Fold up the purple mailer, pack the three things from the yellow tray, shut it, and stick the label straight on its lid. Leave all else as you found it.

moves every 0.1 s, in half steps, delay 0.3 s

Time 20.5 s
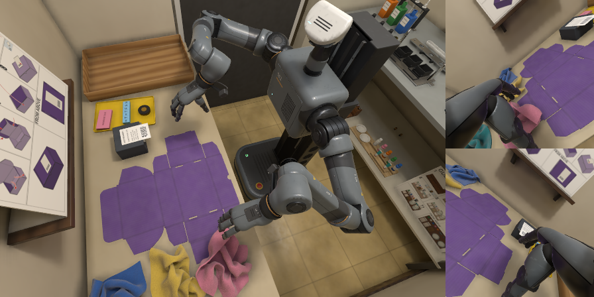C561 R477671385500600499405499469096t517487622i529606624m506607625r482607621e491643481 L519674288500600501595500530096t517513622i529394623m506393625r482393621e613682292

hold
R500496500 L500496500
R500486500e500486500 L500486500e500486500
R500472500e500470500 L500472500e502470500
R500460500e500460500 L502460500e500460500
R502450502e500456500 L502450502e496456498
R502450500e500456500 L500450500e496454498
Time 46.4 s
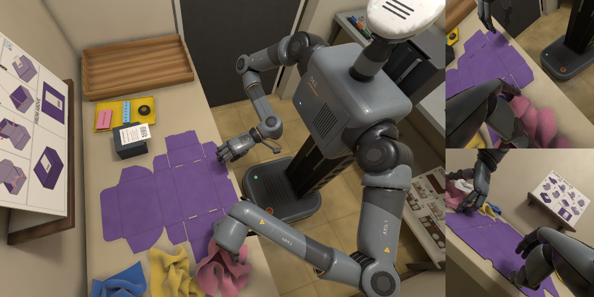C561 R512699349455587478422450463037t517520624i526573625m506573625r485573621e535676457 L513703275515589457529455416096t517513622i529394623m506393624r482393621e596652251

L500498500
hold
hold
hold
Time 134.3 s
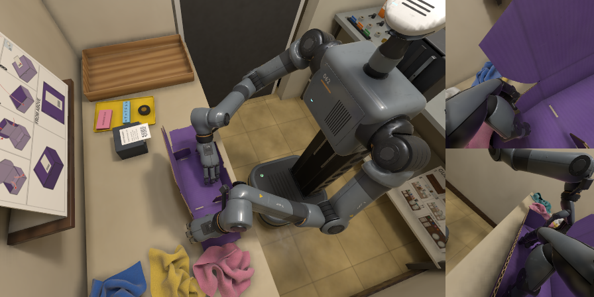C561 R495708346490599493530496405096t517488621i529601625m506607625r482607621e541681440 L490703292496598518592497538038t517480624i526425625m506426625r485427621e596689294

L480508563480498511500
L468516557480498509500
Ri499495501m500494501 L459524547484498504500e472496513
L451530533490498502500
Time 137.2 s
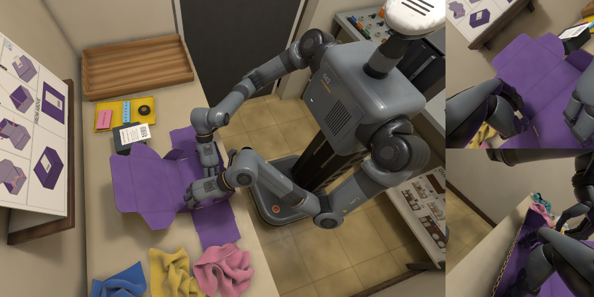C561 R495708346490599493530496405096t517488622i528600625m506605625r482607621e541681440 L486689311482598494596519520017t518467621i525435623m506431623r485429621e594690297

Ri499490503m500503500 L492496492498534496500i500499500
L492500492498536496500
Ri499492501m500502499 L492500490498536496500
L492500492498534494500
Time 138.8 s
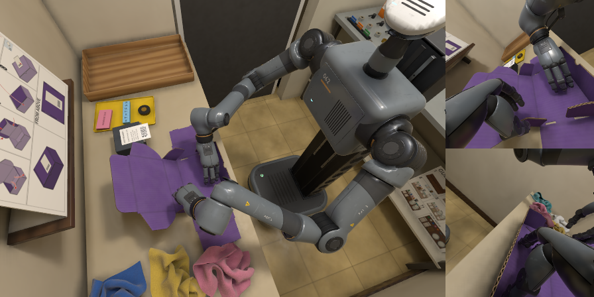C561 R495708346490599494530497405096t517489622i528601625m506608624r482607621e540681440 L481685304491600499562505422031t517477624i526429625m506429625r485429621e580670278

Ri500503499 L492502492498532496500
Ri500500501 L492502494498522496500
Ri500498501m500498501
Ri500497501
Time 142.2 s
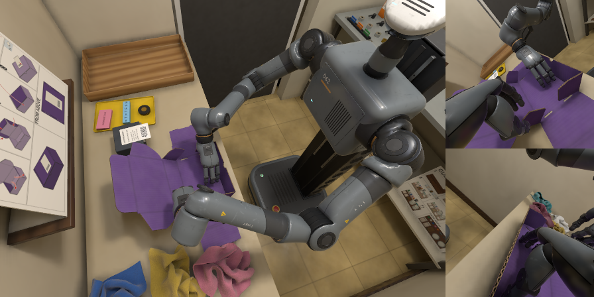C561 R495708346490599494530497405096t517489622i529606623m506607624r482607621e540681440 L479685302495600498529500404031t517477624i526429625m506429625r485429621e570660279

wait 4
Rt502503500
hold
hold
Rt502504501
Rm500497500
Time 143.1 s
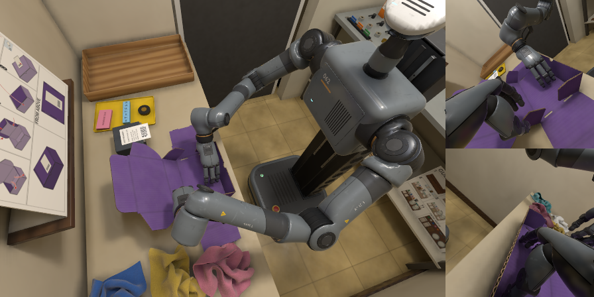C561 R495708346490599493530497405096t517489622i529606623m506607625r482607621e541681440 L479685302495600498529500404031t517477624i526429625m506429625r485429621e570660279

hold
hold
Rm500497501
hold
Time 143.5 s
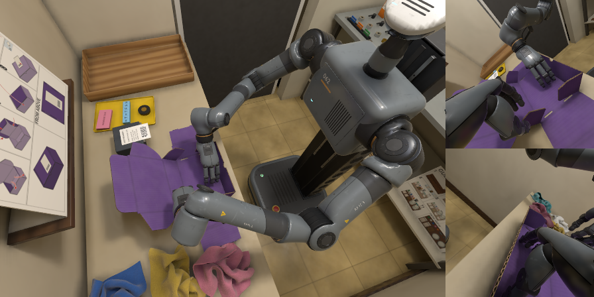C561 R495708346490599494530497405096t517489621i529606623m506607624r482607621e541681440 L479685302495600498529500404031t517477624i526429625m506429625r485429621e570660279

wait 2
Rm500497502
hold
L496514500
L494534500500502500500
L492550500500504502500
Rm500496501 L490552502
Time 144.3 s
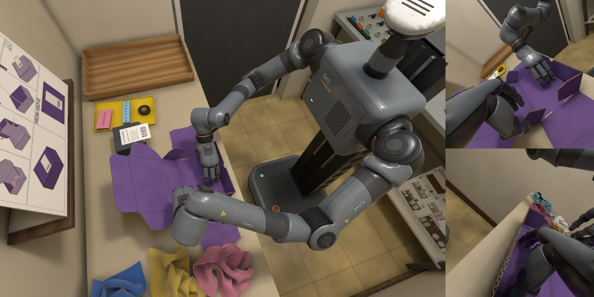C561 R495708346490599494530497405096t517489621i529606623m506607625r482607621e540681440 L479685302495600498529500404031t517477624i526429625m506429625r485429621e570660279

L492544502498502502500
L494522500
hold
hold
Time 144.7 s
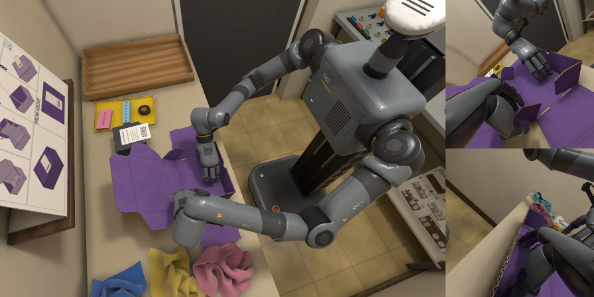C561 R495708346490599494530497405096t517489621i529606623m506607625r482607621e541681440 L478695302494600498527500404031t517477624i526429625m506429625r485429621e570663281

Lt500495500i499506500m500505500r500505500
hold
Lt500495500i499506500m500505500r500505500
Lt500496500i499506500m500505500r500505500
Lt499496500i499506500m500505500r500505500
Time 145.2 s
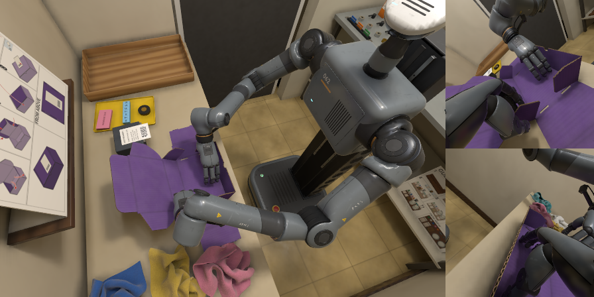C561 R495708346490599494530497405096t517489621i529606623m506607625r482607621e541681440 L478697302493600497527499404023t517473624i525434625m506433625r486433621e571663281

Lt499496500i499506500m500505500r500505500
Lt500496500i499506500m500505500r500505500
Lt500496500i499507500m500505500r500505500
Lt500495500i499506499m500505500r500505500
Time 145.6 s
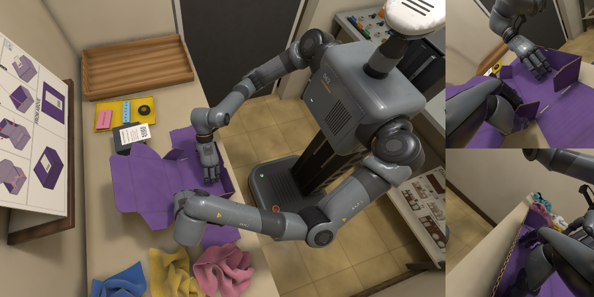C561 R495708346490599494530497405096t517489621i529606623m506607625r482607621e541681440 L478697302493600497527499404013t517469624i525440625m506438625r486438621e571663281

Lt500495500m500505500r500506500
Rm500496501 Lt500499500m500505500r500505500
Lt501490496i499508497m500502498r501507500
Lt503478491i499514495m500504497
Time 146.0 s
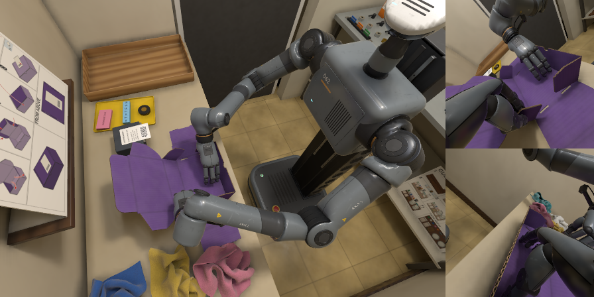C561 R495708346490599494530497405096t517489621i529606623m506607625r482607621e541681440 L478697302493600497527499404002t517464624i524447625m506444625r487444621e571663281

Lt504469484i498518491m500507495r500506497
Lt504470485r501507496
Lt505470486i498519491
L504504502498496504500r500506497
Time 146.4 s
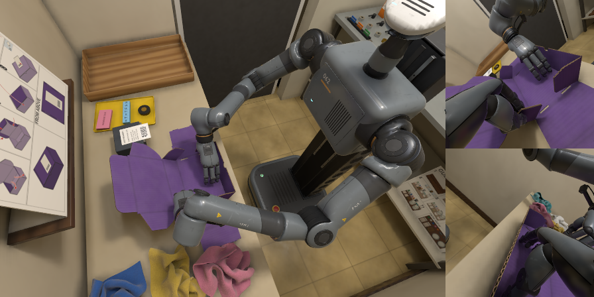C561 R495708346490599494530497405096t517489621i529606623m506607624r482607621e540681440 L477696303493600497527499404000t516462623i524449625m506447623r487449622e571663281

L520510509494490516500m500506497
L533516517493484526500r500504498
L535522519493482528500
Rm500495501 L533530517495484526500
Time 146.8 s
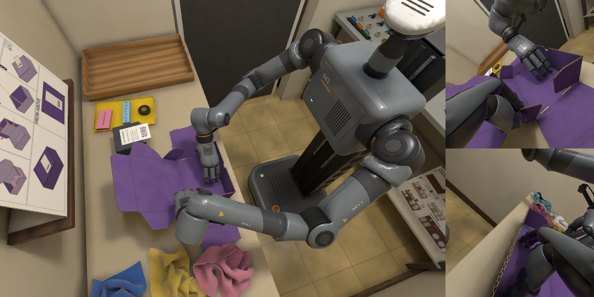C561 R495708346490599494530497405096t517489621i529606623m506607624r482607621e540681440 L478696303489599496529499404000t516462623i524449625m506447623r487450621e572664281

L531536517495484526500
L524536513499480522500
L506524510506476512500
L494518508512472504500
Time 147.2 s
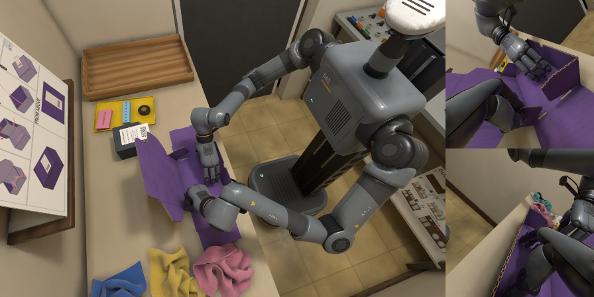C561 R495708346490599494530497405096t517489621i529606623m506607624r482607621e540681440 L485698307467594488540503408000t516462623i524449625m506448623r487448621e589676278

L490514506514470502500
L488516506514470502500
L488516506514470502500m500506498r501508496
L488518504514470502500
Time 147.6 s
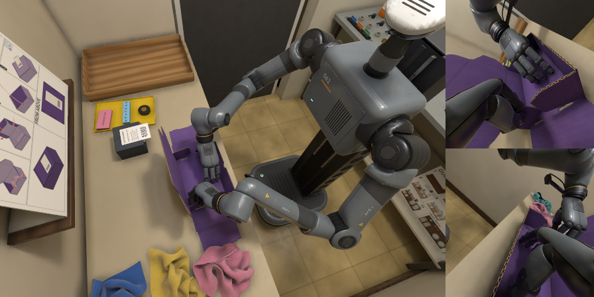C561 R495708346490599494530497405096t517489621i529606623m506607624r482607621e540681440 L486700310460590485556512418000t516461623i524449625m506447623r487447622e599684282

L488518504514470502500
R496500502t503504501 L490520502512474502500
R492460502 L492522498
R488418504t501501501m500497501
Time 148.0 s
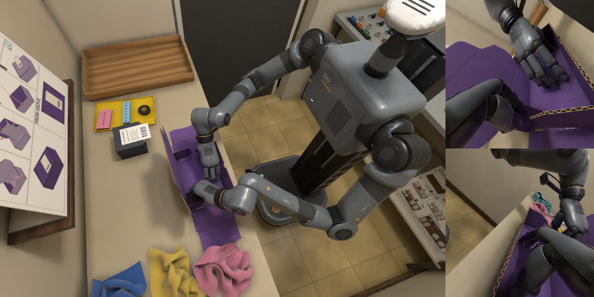C561 R495708346490599494530497405096t517489621i529606623m506607624r482607621e540681440 L484700312460590485571521433000t516461623i524448625m506447624r487447621e602689289

R492404512t498497500m500503499 L498522496t507472487i498521490r501507497
R495416526498506500500t498510501i499490501m500497499r500495500
R493444538490516498500t498509501i498485501m500491499r501489500e515504528
R489468548484522498500i499486501m500488500r501489500e537520539
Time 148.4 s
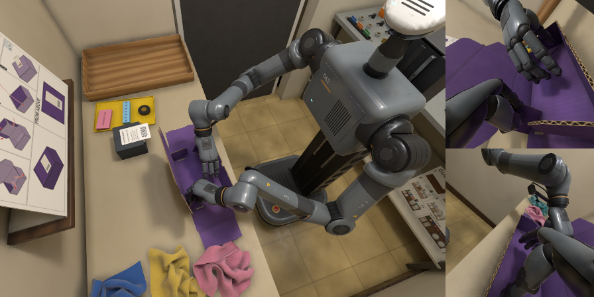C561 R494694348490599494530497405096t519491623i529606623m506604625r482607621e536677440 L483701313459590485576524440000t515461622i524448625m506447624r487447621e603691293

R486480556482526501500t499505500i499494500m500489500r501489499
R486486558480528499500t500505500i500497500m500495500r500496500
R486488560480528499500t500503500i500497500m500499500r500495500
R488488560482528501500t500511500i499493500m500498500
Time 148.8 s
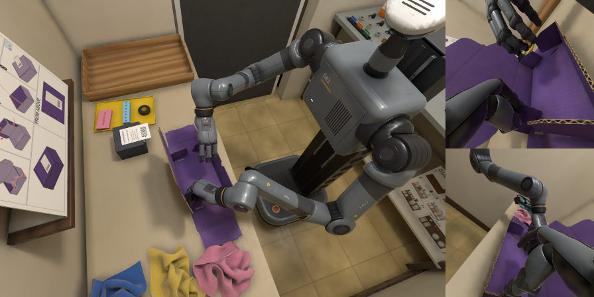C561 R492684358488598485515487402074t517501624i528590625m506592625r483594621e542680449 L483701313459590485576524440000t515461622i524448625m506447624r487447621e603691293

R486488560482528501500t500501500i500500501m500499500
R486488560480528499500i500502500m500499500
R486488558480528499500e564522514 Lt508472487i498522489
R488490558482528501500
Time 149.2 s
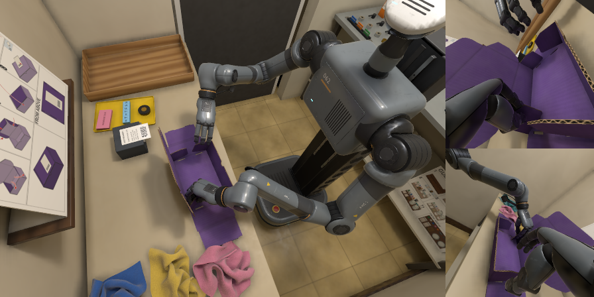C561 R490681370484595474496473404062t517508624i527585625m506589624r484589621e552683456 L483701313459590485576524440000t515461622i524448625m506447624r487447621e603691293

R488496556482528501500
R488506556480528501500 L498522494506498496500
R488520554480528499500 L500520492512498498500
R489534550482530499500 L500518488516500500500
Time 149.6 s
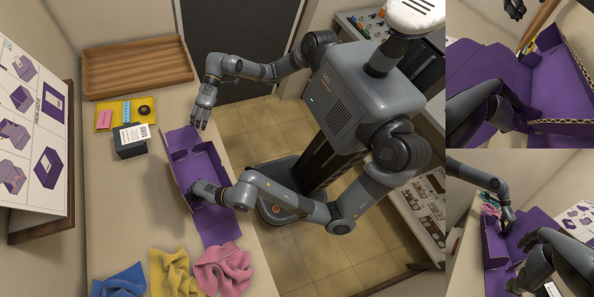C561 R488677384477590464476459412067t517505624i527588625m506589624r484589621e566688460 L483701313459590485576524440000t516461623i524448625m506447624r487447621e603691293

R493548544482528501500 L500516486516500502500
R495560538484524500500 L502514486516500504500
R495574528490516500500e557510474 L502512490516500504500
R496568516496508500500 L500512492514498502500
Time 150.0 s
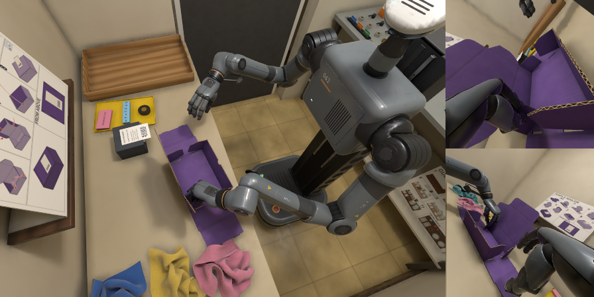C561 R485684397468583455456445429067t517505624i527588625m506589624r484589621e587692459 L483701312457590492576531442000t516461623i524448625m506447624r487447621e605691293

R498536504
R498510500
R498502498500500500500
hold
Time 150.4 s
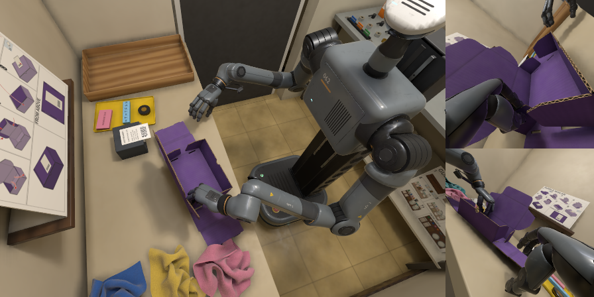C561 R485696401464581454450441436067t517505624i527588625m506589624r484589621e596694455 L484701311455589498575537445000t516461623i524448625m506447624r487447621e607692293

L500514496504502498500t508473487m500506497r501508496
R498500498 L502514494504508498500
L502514494502512498500
L502512492502512498500
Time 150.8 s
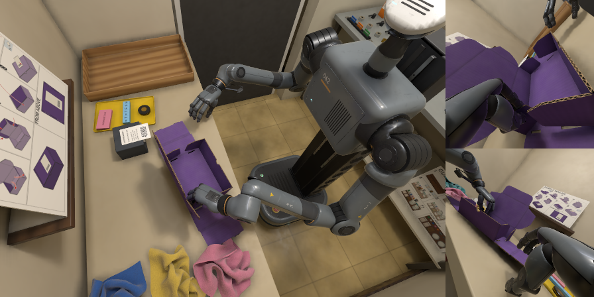C561 R484696401464581453451441436067t517505624i527588625m506589624r484589621e596693455 L484701311455589499575537445000t516461623i524448625m506447624r487447621e607692293

L502512492502512498500
L502512492504512498500
L500512492504508498500
L500512494502504498500
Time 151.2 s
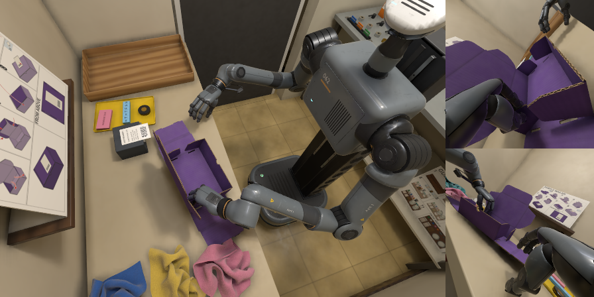C561 R484696401464581453451441436067t517505624i527588625m506589624r484589621e596694455 L485701310455589503570537439000t517461622i524448625m506447624r487447621e607690289

hold
hold
R478506495498486500500
R456510491494472502500
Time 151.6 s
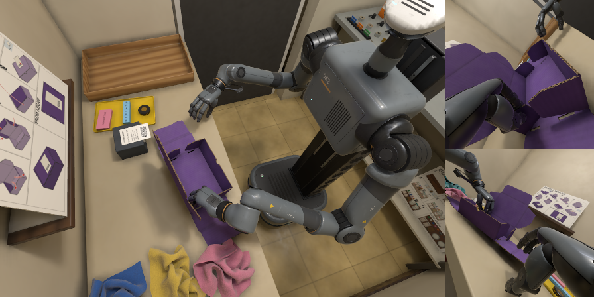C561 R484696401464581453451441436067t517505624i527588625m506589624r484589621e596693455 L485701310455589505566537435000t517461622i524448625m506447624r487447621e607688286

R446510492492468502500
R446508492492468500500
R448508490494466502500
R450508489494466502500
